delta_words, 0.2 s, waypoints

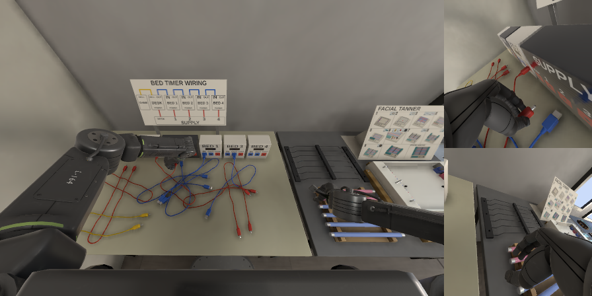R 379 573 228, -10 99 10, 71 0 71, 27, tips 13 19 104, 17 59 105, 3 59 105, -11 59 102, -23 62 91. L -247 646 432, 0 99 14, 100 0 -3, 8, tips 15 -27 104, 20 -48 106, 5 -47 107, -10 -39 101, -23 -41 92. Base. Head 0 50. Camera 706, 0 77 64, 100 0 0

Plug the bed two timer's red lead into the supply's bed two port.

R left 1 open 1t500500500i500501500m500500500r500500500l500499500 L right 15 down 10 away 1 cw 3 close 8t501471487i497517492m499511494r500501499l500500500 B500500500 E500500
